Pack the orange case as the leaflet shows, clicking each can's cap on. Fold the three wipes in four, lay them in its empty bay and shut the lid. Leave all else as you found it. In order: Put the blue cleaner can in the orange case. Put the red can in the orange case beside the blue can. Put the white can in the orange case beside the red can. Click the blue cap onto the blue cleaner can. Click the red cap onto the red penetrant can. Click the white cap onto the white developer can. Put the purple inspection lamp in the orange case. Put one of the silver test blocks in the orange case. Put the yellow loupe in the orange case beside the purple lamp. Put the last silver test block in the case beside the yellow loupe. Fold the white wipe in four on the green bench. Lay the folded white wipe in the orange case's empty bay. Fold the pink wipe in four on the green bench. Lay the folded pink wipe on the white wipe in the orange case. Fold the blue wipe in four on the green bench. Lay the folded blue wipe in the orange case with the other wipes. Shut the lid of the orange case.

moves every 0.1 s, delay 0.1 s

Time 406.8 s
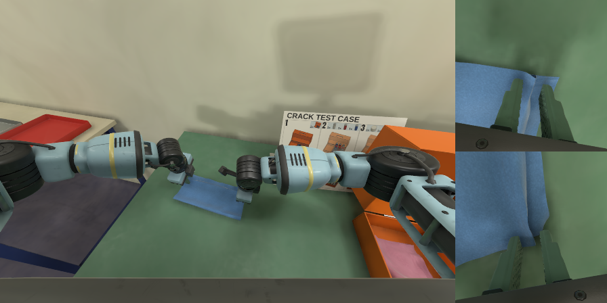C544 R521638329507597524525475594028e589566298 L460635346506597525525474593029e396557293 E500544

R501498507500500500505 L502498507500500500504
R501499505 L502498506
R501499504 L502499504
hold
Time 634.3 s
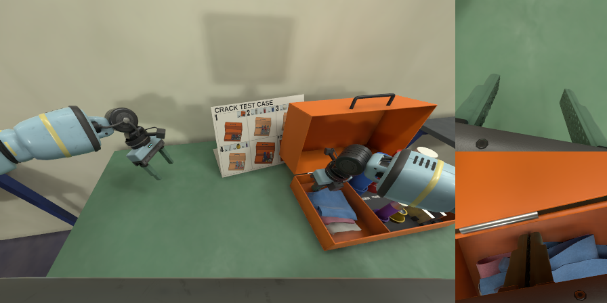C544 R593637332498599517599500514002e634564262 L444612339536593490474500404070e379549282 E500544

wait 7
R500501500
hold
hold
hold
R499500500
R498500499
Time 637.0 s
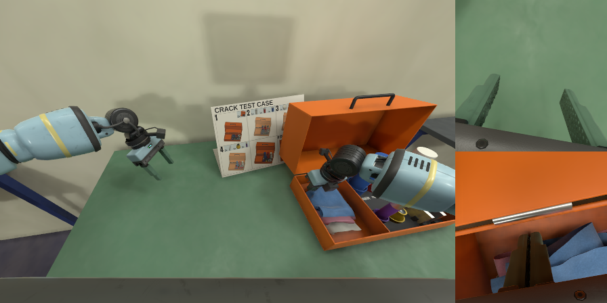C544 R588637332497598518599500515002e633565263 L444612339536593490474500404070e379549282 E500544

R496501499500500500508
R497501499500500500509
R498500500
R499500501
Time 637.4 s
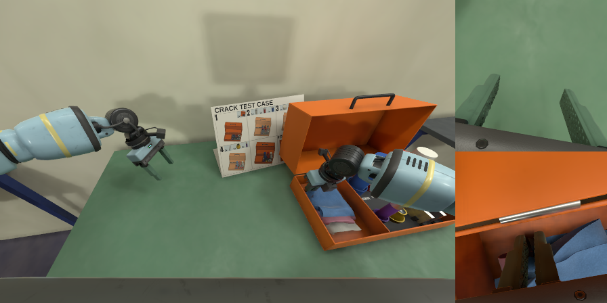C544 R586637331497598517599501514014e632565264 L444612339536593490474500404070e379549282 E500544

R500499503
R501498504
R501495505
R501492504
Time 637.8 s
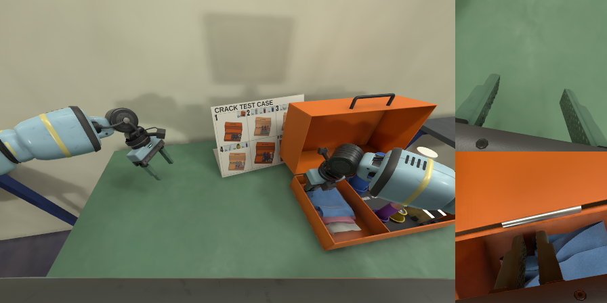C544 R586636333497599517599501514014e632565264 L444612339536593490474500404070e379549282 E500544

R501488502
R502486500500500499506
R502484498
R500483497
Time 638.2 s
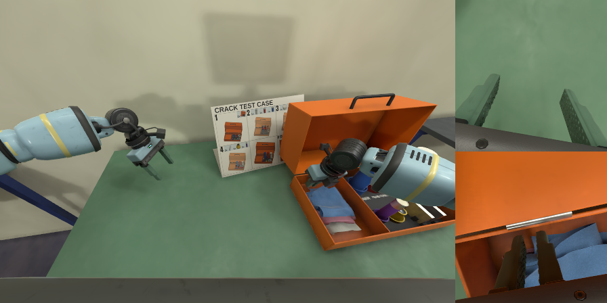C544 R587631333498599517599500514019e633563264 L444612339536593490474500404070e379549282 E500544

R500489498e502492499
hold
hold
hold
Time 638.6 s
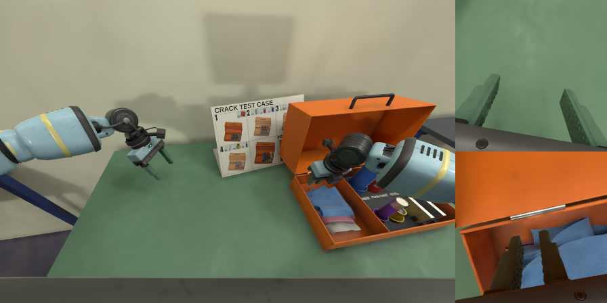C544 R587627333497598517599500514020e633561264 L444612339536593490474500404070e380549282 E500544

hold
hold
R500499498499504501504
R500497497498508501512
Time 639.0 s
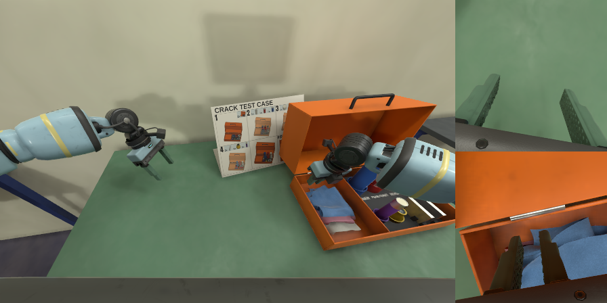C544 R587627333497599517599501512024e633561264 L444612339536593490474500404070e380549282 E500544

R500496495498512501500
R499495493497516502508
R499495492496518502500
R499494493497518502508
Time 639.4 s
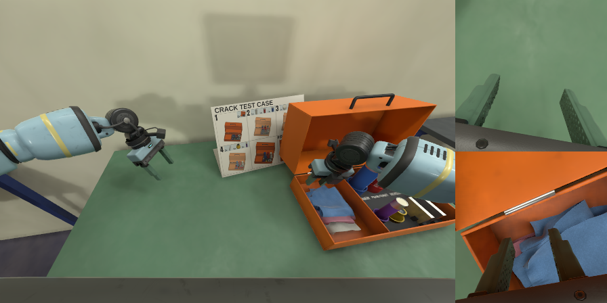C544 R586625330499599513599503489040e633561264 L444612339536593490474500404070e380549282 E500544

R499494493497517502500
R499495493496517502505
R498496493496518502500
R498497494497518501504
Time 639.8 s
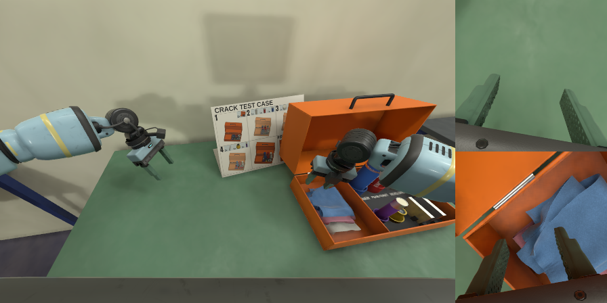C544 R586623327499600509593504463053e633561264 L444612339536593490474500404070e380549282 E500544

R498498495498517501500
R497499495498517501504
R497500495497518501500e499498503
R497500495497518501504
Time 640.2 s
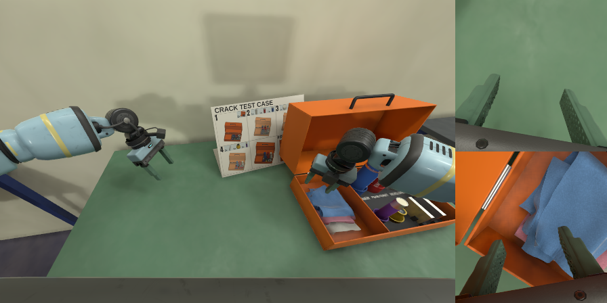C544 R584622325500600506580504440061e633561264 L444612339536593490474500404070e379549282 E500544

R497499495497518501500
R496499495498518501504
R496499495498518500500
R497500495497517500500
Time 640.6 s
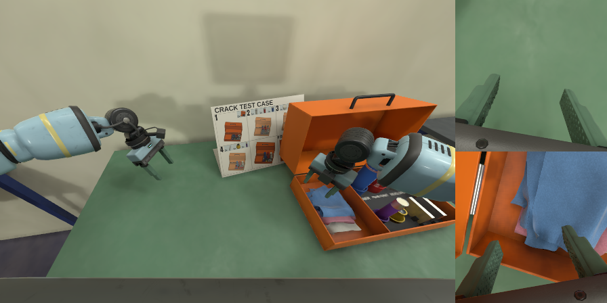C544 R583622322500600502560502420069e633561265 L444612339536593490474500404070e379549282 E500544

R498500496498514501500
R498500497499510501500
hold
R499500500499501500500
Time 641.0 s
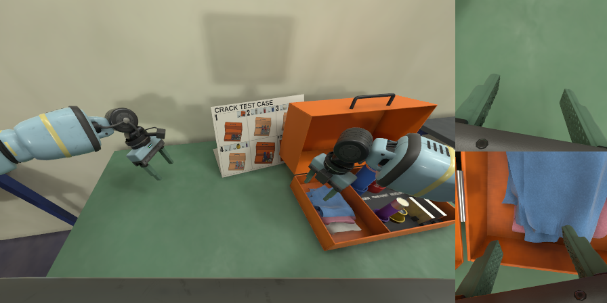C544 R582622321500600500547500412069e633561265 L444612339536593490474500404070e379549282 E500544

R500500500
R500500500500500500500
R500500500500500500492
R499503499500502500500
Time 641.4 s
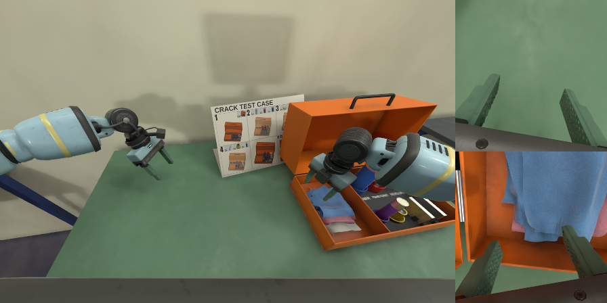C544 R582622321500600500547500412061e632561265 L444612339536593490474500404070e379549282 E500544

R497506499500505500481
R495510498500509500500
R495513498500511500487
R496515498500509500500
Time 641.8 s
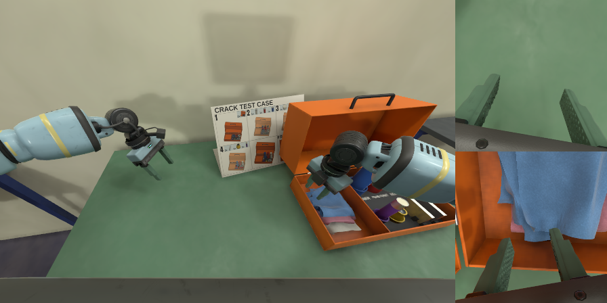C544 R580625321500600500538500408035e632563265 L444612339536593490474500404070e379549282 E500544

R497515499500506500500
R498514500
R499515500
R500512500e500501500
